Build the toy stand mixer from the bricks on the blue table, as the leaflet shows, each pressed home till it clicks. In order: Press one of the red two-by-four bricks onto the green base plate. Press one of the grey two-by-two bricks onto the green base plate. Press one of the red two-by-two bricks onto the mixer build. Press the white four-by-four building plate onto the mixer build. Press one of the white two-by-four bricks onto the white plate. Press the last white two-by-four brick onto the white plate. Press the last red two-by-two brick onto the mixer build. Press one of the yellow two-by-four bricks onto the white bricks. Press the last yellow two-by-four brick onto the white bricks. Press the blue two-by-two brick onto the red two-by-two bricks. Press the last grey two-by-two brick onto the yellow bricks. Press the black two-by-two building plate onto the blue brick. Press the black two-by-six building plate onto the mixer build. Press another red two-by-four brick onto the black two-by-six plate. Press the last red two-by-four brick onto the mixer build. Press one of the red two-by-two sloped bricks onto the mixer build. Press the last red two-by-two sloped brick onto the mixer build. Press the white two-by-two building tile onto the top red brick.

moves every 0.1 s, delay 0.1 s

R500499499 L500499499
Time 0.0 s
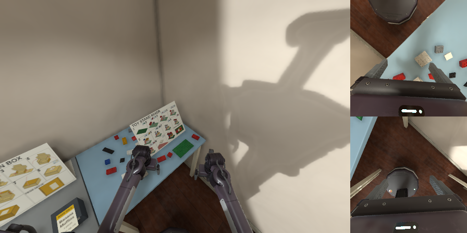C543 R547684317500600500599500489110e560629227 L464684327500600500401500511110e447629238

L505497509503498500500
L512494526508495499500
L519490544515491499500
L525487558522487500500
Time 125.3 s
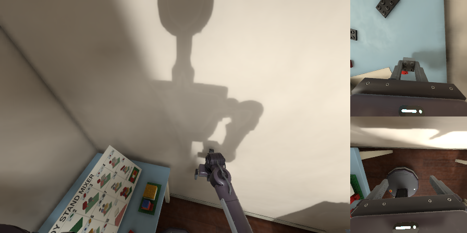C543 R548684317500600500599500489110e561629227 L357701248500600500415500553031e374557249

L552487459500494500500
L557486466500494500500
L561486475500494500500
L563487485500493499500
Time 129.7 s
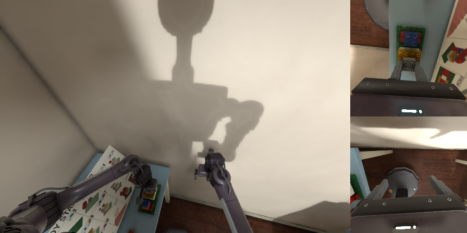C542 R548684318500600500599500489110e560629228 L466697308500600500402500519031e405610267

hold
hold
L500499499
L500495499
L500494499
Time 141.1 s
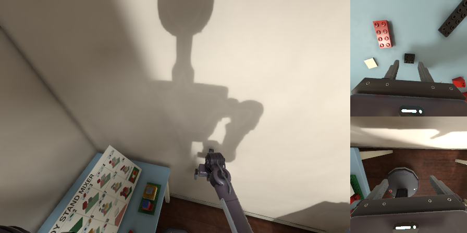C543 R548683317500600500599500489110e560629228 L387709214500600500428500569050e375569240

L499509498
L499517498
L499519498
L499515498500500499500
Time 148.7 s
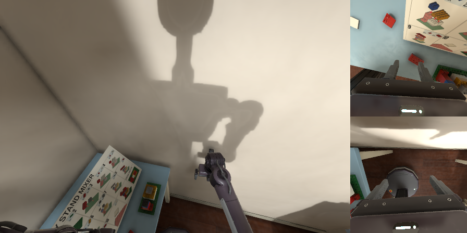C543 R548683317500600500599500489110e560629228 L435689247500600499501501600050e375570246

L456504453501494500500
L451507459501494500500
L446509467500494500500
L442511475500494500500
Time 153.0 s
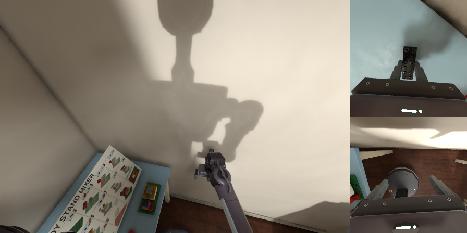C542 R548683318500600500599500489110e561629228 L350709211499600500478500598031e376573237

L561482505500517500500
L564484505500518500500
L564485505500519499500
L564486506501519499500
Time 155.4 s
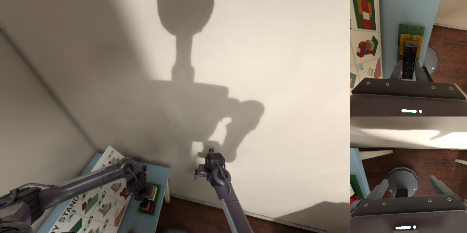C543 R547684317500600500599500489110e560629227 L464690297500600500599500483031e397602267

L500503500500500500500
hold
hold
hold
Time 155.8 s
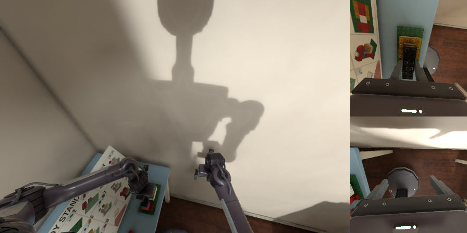C543 R548684317500600500599500489110e560629227 L465692299500600500598500482031e399603268

hold
L501502500
L501504500
L500505500
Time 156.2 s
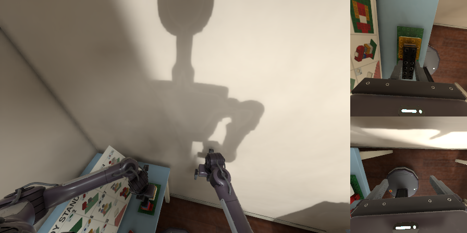C543 R548684317500600500599500489110e560629227 L465692299500600500598500482031e399603268

L500506499
L501509499
L501513499
L501513499
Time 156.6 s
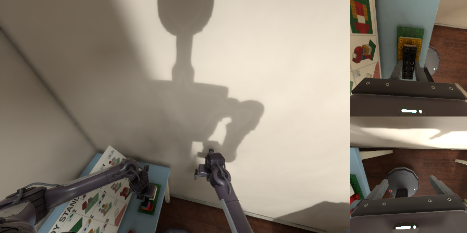C543 R548684317500600500599500489110e560629227 L465694299500600500598500482031e399603269

hold
L500505499
L500500499
L500499499
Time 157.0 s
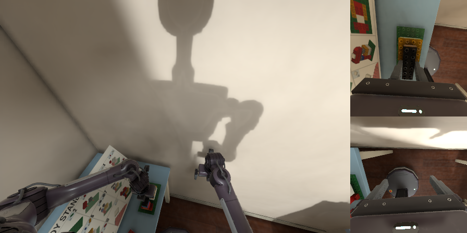C542 R548684318500600500599500489110e560629228 L465695300500600500598500482031e399604269

hold
hold
hold
hold
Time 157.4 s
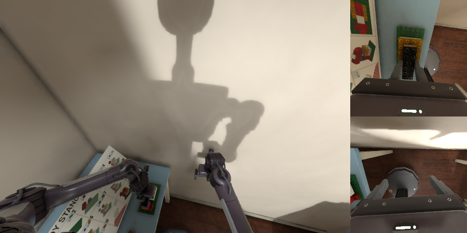C543 R548683317500600500599500489110e560629227 L464695299500600500598500482031e399603268

L501499498
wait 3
L501499499500500500519
hold
hold
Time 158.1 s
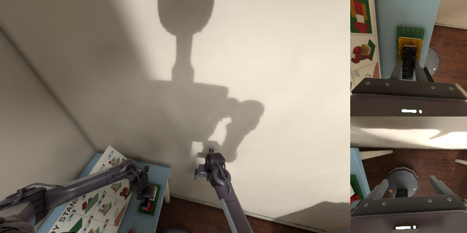C543 R548683317500600500599500489110e560629227 L465695299500600500598500482031e399603268

hold
hold
hold
L500493498
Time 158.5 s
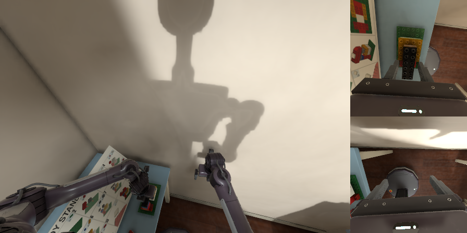C543 R548684317500600500599500489110e560629227 L465695299500600500598500482050e399603268

L499482497
L495478489500502500500
L489483474500504500500
L482495459500507500500
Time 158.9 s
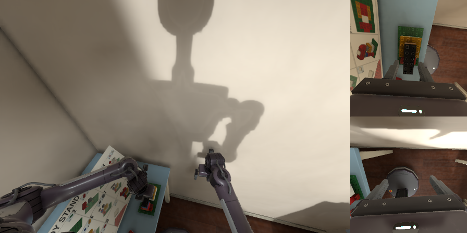C543 R548684317500600500599500489110e560629227 L464689297500600500598500481050e397601267

L478509450500511500500
L476521447500513500500
L477530449500513500500
L479533455500512500500
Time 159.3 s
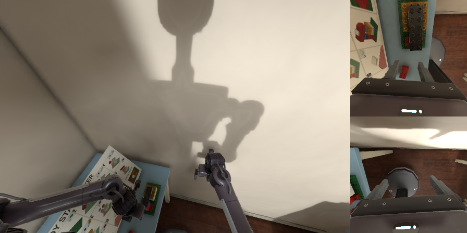C543 R548683317500600500599500489110e560629227 L455692277500600500594500466050e386592258

L482531461500510500500
L486526470501507500500
L492519480501504500500
L496512489500502500500
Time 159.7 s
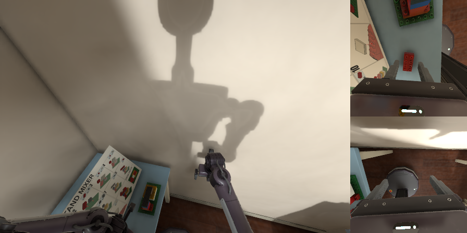C543 R548684317500600500599500489110e560629228 L446705260500600500588500452050e383589251

hold
hold
hold
hold
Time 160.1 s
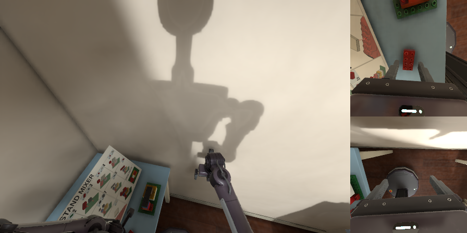C543 R548684317500600500599500489110e560629227 L445708258500600500587500451050e383590250

hold
hold
hold
L501500500
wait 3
L501507498
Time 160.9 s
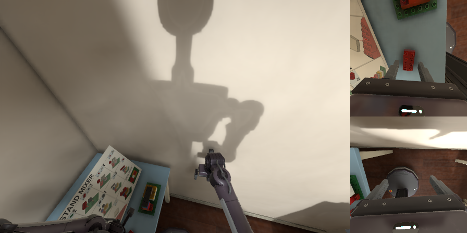C543 R548684317500600500599500489110e560629227 L445709258500600500587500451050e383590250

L501515498
L500516498
L500512499501501500500
L500507499
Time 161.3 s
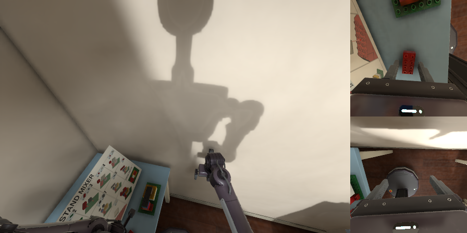C543 R548684317500600500599500489110e560629227 L445714258500600500587500451050e385593250

hold
hold
hold
L500499499500500500469
hold
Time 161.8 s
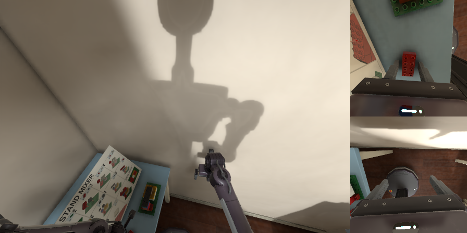C543 R548684317500600500599500489110e560629227 L445716258500600500587500450050e385594250

hold
hold
hold
hold
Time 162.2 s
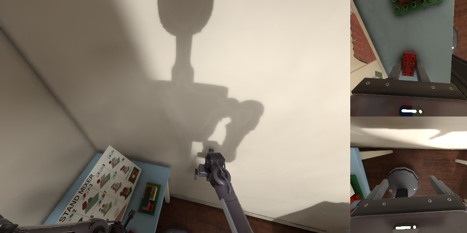C543 R548684317500600500599500489110e560629227 L445715258500600500587500450031e385594250

hold
hold
L502492500
L502478501500499500500
L506463509500496500500
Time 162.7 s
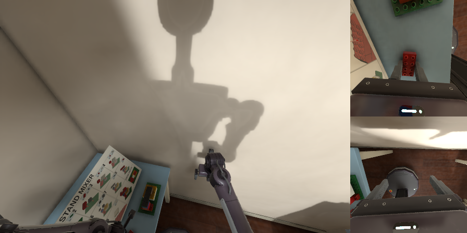C543 R548684317500600500599500489110e560629227 L445714258500600500587500450031e385593250

L513454522500492500500
L521452535499488500500
L525455543499484500500
L526464548500484501500
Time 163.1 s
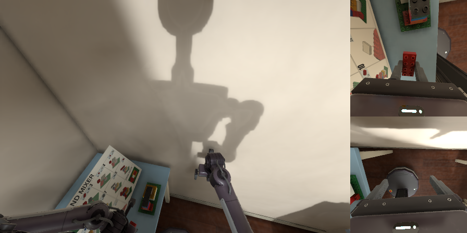C542 R548684317500600500599500489110e560629228 L451696267501600500592499460031e383588253

L527479549500486501500
L524493541500490501500
L517503528500495501500
L509507514500498500500
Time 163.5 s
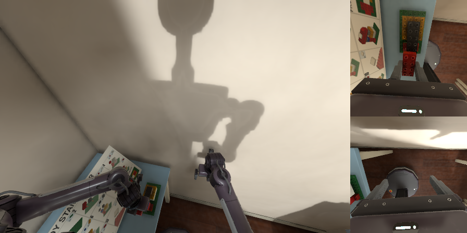C543 R548684317500600500599500489110e560629227 L461686287500600500598500480031e392599262

L503505504
L501502500
hold
L501500499
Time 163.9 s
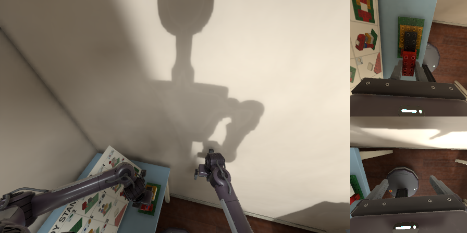C543 R548683317500600500599500489110e560629227 L463688291500600500598500482031e395601264

hold
hold
L500502499
L500504498
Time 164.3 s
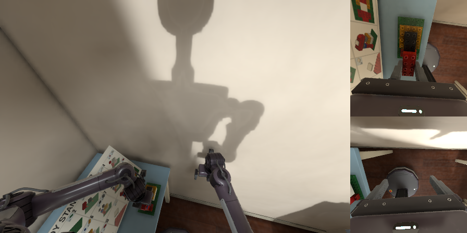C543 R548684317500600500599500489110e560629227 L463689291500600500598500482031e395601264

L501505498
L501505499
L500507499
L500509499
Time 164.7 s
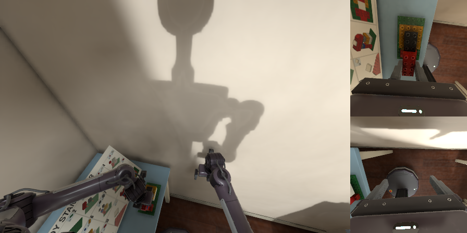C543 R548684317500600500599500489110e560629227 L463691291500600500598500482031e395602264

L500509499
hold
L500504499
L500501499
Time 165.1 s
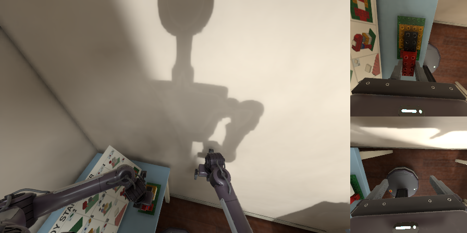C542 R548684318500600500599500489110e560629228 L463692291500600501598500482031e395602265

L500500499
hold
hold
L500500498500500500519
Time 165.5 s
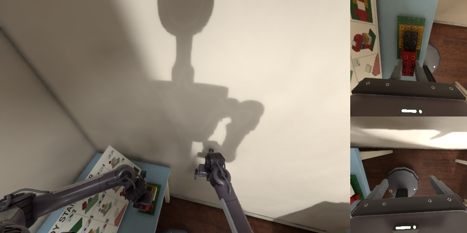C543 R548683317500600500599500489110e560629227 L463691291500600500598500482031e395602264

hold
hold
hold
hold
hold
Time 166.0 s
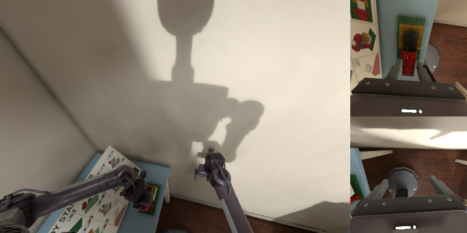C543 R548684317500600500599500489110e560629227 L463692290500600500598500482050e395602264

L501497500
L500487500
L497475499500499500500
L484464498e485476508
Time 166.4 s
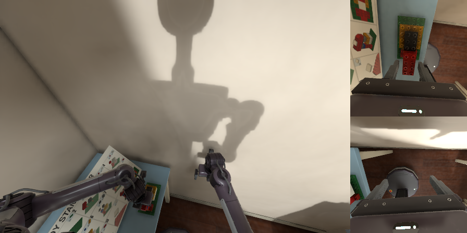C543 R548684317500600500599500489110e560629227 L463689291501600500598500482050e395601264

L470457498500498501500e472457509
L459455497500497500500e468445498
L453455496499496500500
L451456496499496500500
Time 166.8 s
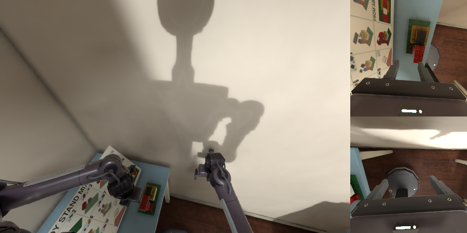C543 R548683317500600500599500489110e560629227 L451672290500600501599500485050e384584265

L451456497500497500500
L450457498500497500500
L449459499
L447464501500498500500
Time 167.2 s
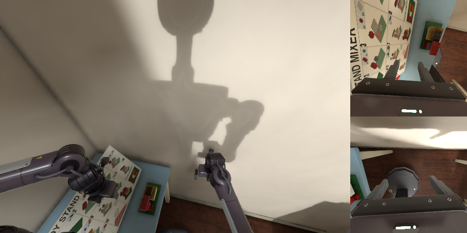C543 R548683317500600500599500489110e561629227 L430653289500600500599500490050e374554251

L443470502500498500500
L439480503
L436490504
L436501504500501500500
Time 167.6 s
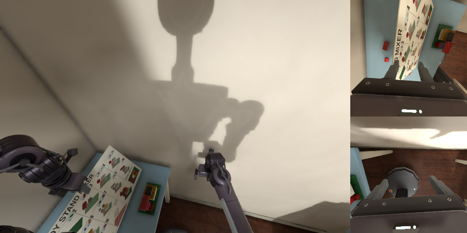C543 R548683317500600500599500489110e560629228 L404640291500600500600500492050e377529235

L438513503500502500500
L448530500500505501500
L460545498500507501500
L473556496500508501500
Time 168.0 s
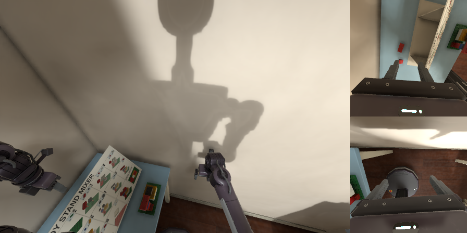C543 R548683317500600500599500489110e560629228 L378646293501600500599499488050e378528235

L483562494501509501500
L490564493501509501500
L494564493500509501500
L499565493500508501500
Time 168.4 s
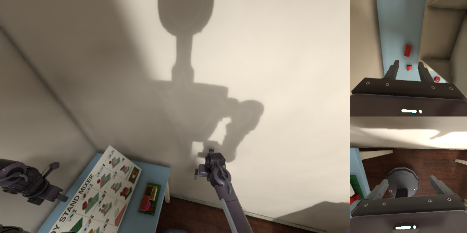C543 R548683317500600500599500489110e561629227 L368672291501600500597499475050e374543245

L501564493501507501500
L502555493501506500500
L503544495500505500500
L503529497500503501500
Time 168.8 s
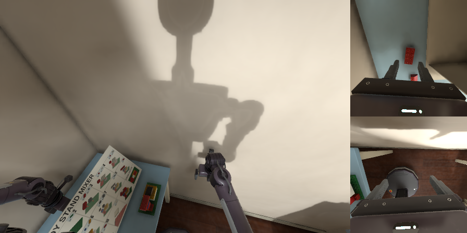C543 R548683317500600500599500489110e561629227 L367700288501600500593499464050e375564251

L503516498
L502506498
L502501498501501500500
L501499499
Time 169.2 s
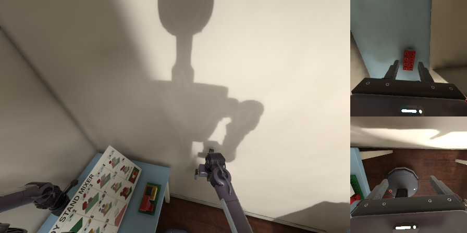C543 R548683317500600500599500489110e561629227 L367709287500600500592500462050e377572253

L501499499500500500500
hold
L501500500
L501507500
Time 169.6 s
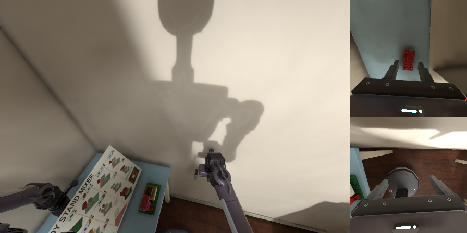C543 R548683317500600500599500489110e561629227 L367709287500600500592500461050e377572253

L501513500
L501514499
L500512499
L501507499
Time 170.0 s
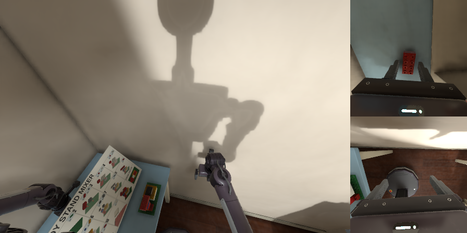C543 R548683317500600500599500489110e561629227 L367713288500600500592500461050e378577254

L501501499
hold
hold
hold
L500499499500500500469
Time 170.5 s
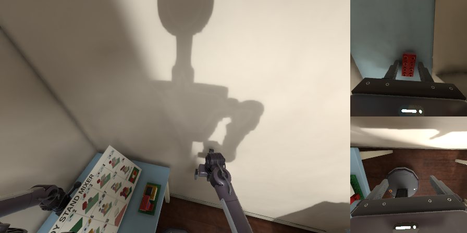C543 R548683317500600500599500489110e561629227 L367715288500600500592500461050e379578255

hold
hold
hold
hold
